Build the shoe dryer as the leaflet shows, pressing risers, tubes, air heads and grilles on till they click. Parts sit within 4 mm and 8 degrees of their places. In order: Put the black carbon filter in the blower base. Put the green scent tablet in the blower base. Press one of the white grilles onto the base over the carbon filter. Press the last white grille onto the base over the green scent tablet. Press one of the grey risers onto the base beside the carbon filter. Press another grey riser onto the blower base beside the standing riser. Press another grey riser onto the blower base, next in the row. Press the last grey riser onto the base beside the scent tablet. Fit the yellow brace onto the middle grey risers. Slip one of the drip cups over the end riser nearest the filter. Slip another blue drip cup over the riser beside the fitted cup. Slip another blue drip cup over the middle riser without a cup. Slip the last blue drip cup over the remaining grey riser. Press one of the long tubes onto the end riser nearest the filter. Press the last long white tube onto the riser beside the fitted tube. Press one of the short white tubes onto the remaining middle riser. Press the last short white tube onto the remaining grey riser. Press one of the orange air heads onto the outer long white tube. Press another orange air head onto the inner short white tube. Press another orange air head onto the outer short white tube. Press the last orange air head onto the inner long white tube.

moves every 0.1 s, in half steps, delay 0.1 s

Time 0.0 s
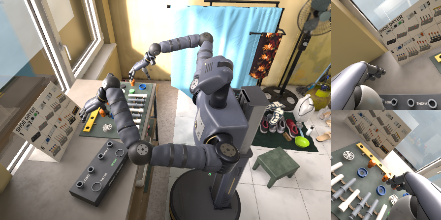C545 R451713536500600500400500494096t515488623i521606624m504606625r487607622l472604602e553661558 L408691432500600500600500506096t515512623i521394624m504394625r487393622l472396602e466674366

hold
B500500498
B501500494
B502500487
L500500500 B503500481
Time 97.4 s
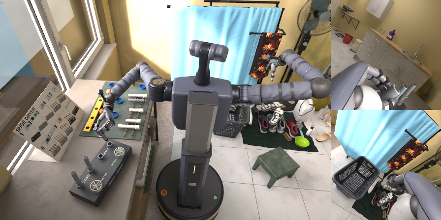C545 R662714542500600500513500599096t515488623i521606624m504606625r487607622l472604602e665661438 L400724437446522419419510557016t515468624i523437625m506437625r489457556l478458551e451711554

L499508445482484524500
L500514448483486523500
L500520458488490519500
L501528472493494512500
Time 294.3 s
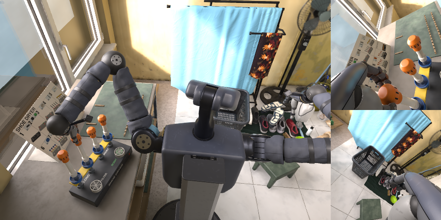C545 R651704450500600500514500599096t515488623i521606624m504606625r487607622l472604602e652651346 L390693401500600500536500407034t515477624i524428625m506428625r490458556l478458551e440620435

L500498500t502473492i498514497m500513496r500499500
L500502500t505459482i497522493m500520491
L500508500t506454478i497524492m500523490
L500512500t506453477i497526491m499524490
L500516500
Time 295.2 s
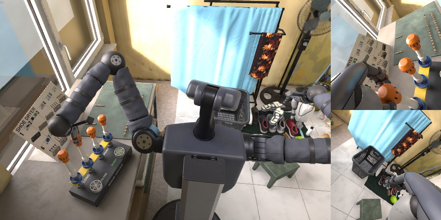C545 R651705450500600500514500599096t515488623i521606624m504606625r487607622l472604602e652651346 L391695401499600500536500407032t515476624i523429625m506428625r490457556l478458551e439620435

L497524501
L498526499499500497500
L497532501
L494502501499500497500
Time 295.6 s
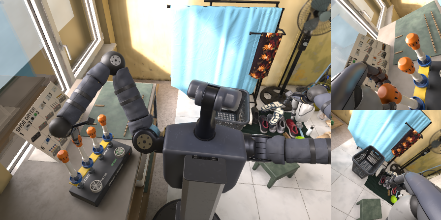C545 R652705450500600500514500599096t515488623i521606624m504606625r487607622l472604602e652651346 L391696401499600500536501407032t515476624i523429625m506428625r490457556l478458551e438621435

hold
L496506502500500500500
L500504500
hold
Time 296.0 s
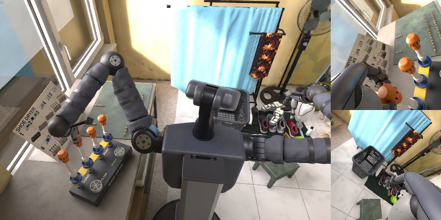C545 R651704450500600500514500599096t515488623i521606624m504606625r487607622l472604602e652651346 L390696401499600500536500407032t516476624i523429625m506429625r490457556l478458551e439620435

hold
L497504501499500497500t502474492i499513497m500513496
L500502500t500499500i500500501m500501500
Lt500501500i500498500m500499500
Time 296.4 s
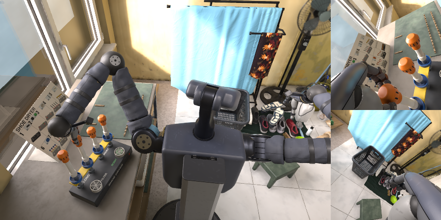C545 R651704450500600500514500599096t515488623i521606624m504606625r487607622l472604602e652651346 L390696401500600500536500407033t516477624i523429625m506429625r490457556l478458551e439620435

Lt500502500i500497500m500497500
Lt500502500i500496500m500496500
L500496500t500509500i500492500m500492500r500501502l500501501
L501478498t500511500m500491500r500502504l500501504
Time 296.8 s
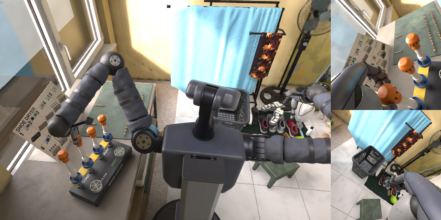C545 R651704450500600500514500599096t515488623i521606624m504606625r487607622l472604602e652651346 L390696402501600500536500407043t516481624i523423626m506423625r490457557l478459552e439620435

L504454498t500507500i500497500m500496500r500501503l500501503
L514430497t500501500r500501506l501502503
L525414494r500501505l501501504
L542414489r500501505l501501504
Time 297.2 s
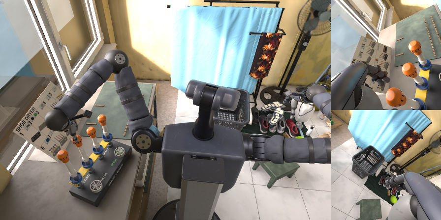C545 R650704450500600500514500599096t515488623i521606624m504606625r487607622l472604602e652651346 L392684401500600500536500407053t515488624i523420626m506419625r490459562l478461555e443619435

L557426484r500500502e562472487
L566448482r500500502l500500502
L567468480r500500501
L556484483
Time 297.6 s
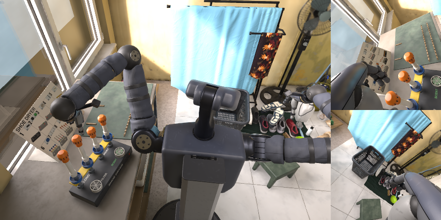C545 R651704450500600500514500599096t515488623i521606624m504606625r487607622l472604602e652651346 L405670398500600500536500407052t516487624i523420626m506419625r490460566l478461559e456613434

L540494489
L520500494
hold
hold
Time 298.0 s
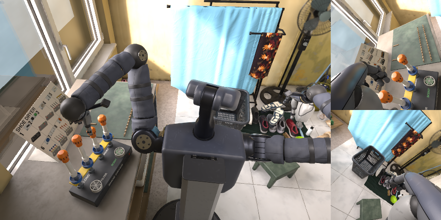C545 R651704450500600500514500599096t515488623i521606624m504606625r487607622l472604602e652651346 L412669395500600500536500407052t516487624i523420626m506419625r490460566l478461560e462612433

hold
hold
hold
hold
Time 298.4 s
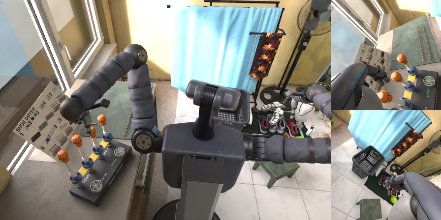C545 R651704450500600500514500599096t515488623i521606624m504606625r487607622l472604602e652651346 L412669395500600500536500407052t516487624i523420626m506419625r490460566l478461560e462612433

hold
hold
hold
hold
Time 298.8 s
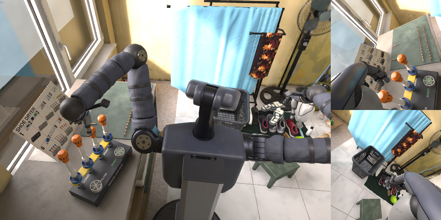C545 R651704450500600500514500599096t515488623i521606624m504606625r487607622l472604602e652651346 L412669395500600500536500407052t516487624i523420626m506419625r490460566l478461560e462612433

done
